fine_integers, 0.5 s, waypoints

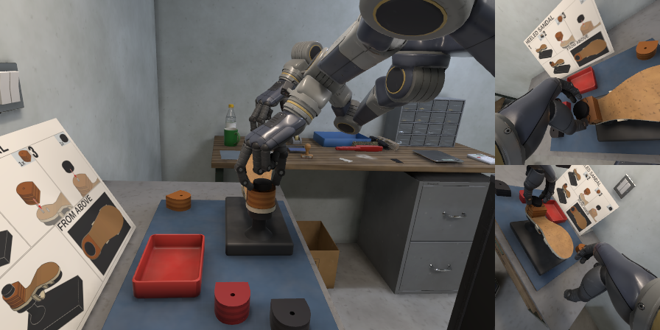R 407 -287 1079, 0 1 -100, 88 48 0, 69, tips 15 5 125, 24 89 125, 6 89 125, -10 40 67, -21 39 60. L 461 -27 1036, 0 0 -100, -96 -29 0, 43, tips 14 -18 125, 24 -75 125, 6 -76 125, -10 -40 64, -22 -40 56. Base. Camera 538 547 1252, -8 -95 -31, -100 7 4
40711,-28722,107907,-16054,-26993,-85,6919,1508,468,12477,2388,8914,12545,600,8860,12535,-968,4009,6653,-2137,3917,5991,46081,-2749,103646,-25255,18668,77,4297,1446,-1755,12459,2396,-7529,12508,619,-7575,12541,-980,-4024,6364,-2198,-4016,5586,0,0,0

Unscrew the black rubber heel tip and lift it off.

40705,-28729,107931,-16057,-26997,-72,6903,1523,443,12492,2384,8920,12542,601,8814,12535,-971,4017,6680,-2114,3916,6020,45973,-2724,103650,-13475,28400,-1,4306,1453,-1739,12462,2396,-7500,12506,616,-7580,12537,-979,-4033,6549,-2184,-3986,5837,-7,-14,2
